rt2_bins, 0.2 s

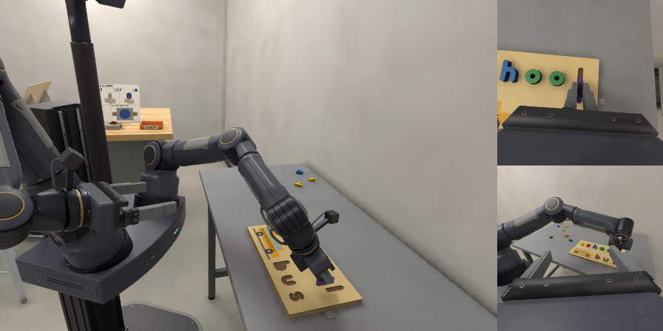R 295 -226 293, 51 84 -17, 86 -52 4, 110. L 661 -77 63, 49 28 -83, 50 -87 0, 9. Base. Camera 581 -654 558, -21 91 -36, 97 24 5

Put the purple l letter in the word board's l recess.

0 128 128 128 128 128 128 0 140 135 123 128 128 128 254 128 128 128
